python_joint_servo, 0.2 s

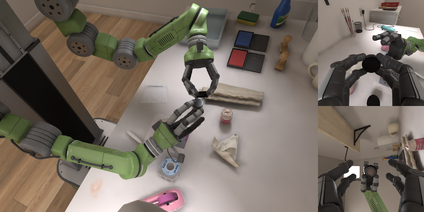R joints -8 -22 67 45 125 -58 104, 598 59 164, 54 80 25, -3 32 -95, 78, tips 18 -47 147, 18 47 147, -18 43 147, -18 -44 147. L joints 17 6 45 74 108 -123 75, 596 118 186, 37 -83 -43, -92 -39 -4, 21, tips 20 18 145, 18 -18 145, -18 -15 145, -18 17 145. Torso joints 565. Camera 703 -299 736, -32 49 -81, 91 39 -12
right.servo_j([-0.140, -0.389, 1.165, 0.787, 2.187, -1.021, 1.813])
right.gripper.move(0.078)
right.move_thumb(0.018, -0.047, 0.147)
right.move_index(0.018, 0.047, 0.147)
right.move_middle(-0.018, 0.043, 0.147)
right.move_ring(-0.018, -0.044, 0.147)
left.servo_j([0.294, 0.103, 0.793, 1.291, 1.881, -2.140, 1.305])
left.gripper.move(0.021)
left.move_thumb(0.020, 0.018, 0.145)
left.move_index(0.018, -0.018, 0.145)
left.move_middle(-0.018, -0.015, 0.145)
left.move_ring(-0.018, 0.017, 0.145)
torso.move(0.565)

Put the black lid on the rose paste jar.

right.servo_j([-0.081, -0.364, 1.132, 0.802, 2.151, -1.133, 1.722])
right.move_middle(-0.018, 0.046, 0.147)
right.move_ring(-0.018, -0.047, 0.147)
left.servo_j([0.283, 0.111, 0.869, 1.275, 1.835, -2.256, 1.475])
left.gripper.move(0.006)
left.move_thumb(0.019, -0.008, 0.131)
left.move_index(0.018, 0.021, 0.122)
left.move_middle(-0.018, 0.021, 0.123)
left.move_ring(-0.018, -0.021, 0.122)
